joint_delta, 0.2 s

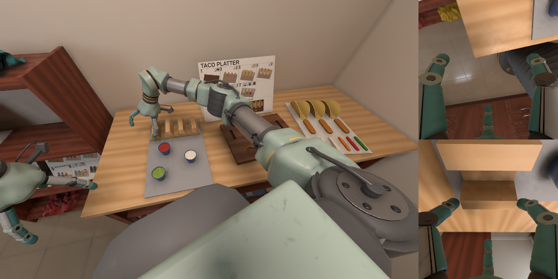R joints 80 11 -77 55 -119 88 62, 657 -6 75, 11 36 -93, -69 70 19, 113, tips 0 -65 147, 56 32 147, -56 32 147. L joints 100 58 -90 128 -118 114 -57, 381 262 168, 0 0 -100, 0 -100 0, 142, tips 0 82 147, 71 -41 147, -71 -41 147. Torso joints 374. Base. Head -29 50. Camera 94 -35 554, 56 -31 -77, -48 -88 0

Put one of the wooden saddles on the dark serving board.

R489499500496498489499493t500507500i496497500m504497500 B500500500
